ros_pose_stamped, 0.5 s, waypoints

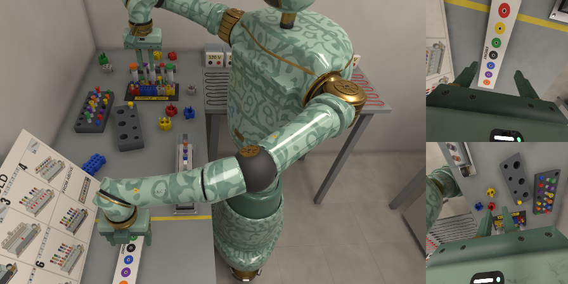R 374 -259 300, -1 -3 -100, 90 -44 0, 22. L 609 187 87, 0 0 -100, -88 47 0, 80. Base. Camera 619 559 805, -38 -59 -72, -87 50 5
right_pose: {position: {x: 0.3736, y: -0.2586, z: 0.2998}, orientation: {x: 0.850, y: 0.527, z: -0.013, w: 0.007}}
right_gripper: {position: 0.0224}
left_pose: {position: {x: 0.6093, y: 0.1866, z: 0.0871}, orientation: {x: -0.512, y: 0.859, z: -0.002, w: 0.000}}
left_gripper: {position: 0.0800}
base: {forward: 0.0000, left: 0.0000, turn_left: 0.000}

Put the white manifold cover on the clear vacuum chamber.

right_pose: {position: {x: 0.3654, y: -0.3313, z: 0.3256}, orientation: {x: 0.850, y: 0.527, z: 0.002, w: -0.001}}
left_pose: {position: {x: 0.6088, y: 0.1864, z: 0.0786}, orientation: {x: -0.512, y: 0.859, z: -0.001, w: 0.000}}
base: {forward: 0.0001, left: -0.0001, turn_left: 0.000}
